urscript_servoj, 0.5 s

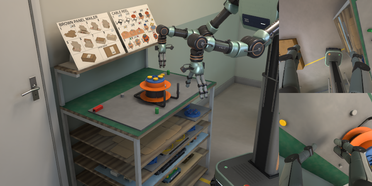R joints 21 30 82 28 -102 -81, 524 -435 183, 4 -1 -100, 22 97 0, 44, tips 0 -31 146, 12 30 147, -12 30 146. L joints 53 0 55 0 -107 90, 657 237 269, 0 0 -100, 0 -100 0, 126, tips 0 75 145, 12 -74 147, -12 -74 147. Torso joints 903. Base. Camera 1386 1413 853, -32 -86 -40, -93 37 -4
servoj([0.3750, 0.5189, 1.4346, 0.4911, -1.7834, -1.4158]) # right
rq_move(167) # right
set_thumb([0.000, -0.031, 0.146]) # right
set_index([0.012, 0.030, 0.147]) # right
set_middle([-0.012, 0.030, 0.146]) # right
servoj([0.9172, -0.0011, 0.9535, -0.0015, -1.8694, 1.5719]) # left
rq_move(0) # left
set_thumb([0.000, 0.075, 0.145]) # left
set_index([0.012, -0.074, 0.147]) # left
set_middle([-0.012, -0.074, 0.147]) # left
set_torso([0.903])
set_base([0.000, 0.000, 0.0000])

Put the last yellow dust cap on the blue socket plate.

servoj([0.2076, 0.7342, 1.2904, 0.6627, -1.5252, -0.6706]) # right
rq_move(166) # right
set_index([0.012, 0.030, 0.146]) # right
servoj([0.9181, -0.0014, 0.9499, -0.0022, -1.8670, 1.5719]) # left
set_base([0.000, 0.000, -0.0001])
